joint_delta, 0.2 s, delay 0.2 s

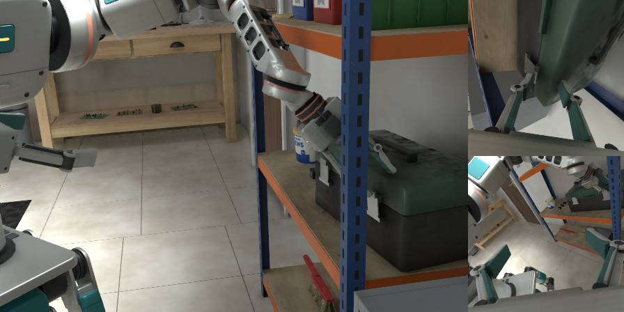R joints 50 26 -19 113 -105 96 -58, 509 -48 349, -15 95 -25, 96 8 -27, 144. L joints -51 145 35 82 -132 49 -166, 823 451 178, 59 31 -75, 48 62 62, 55. Torso joints 148. Camera 1193 -513 551, -57 76 -30, 81 58 -5

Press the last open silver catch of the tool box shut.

R503499499498499500501501 L490512489513430519559490 T499
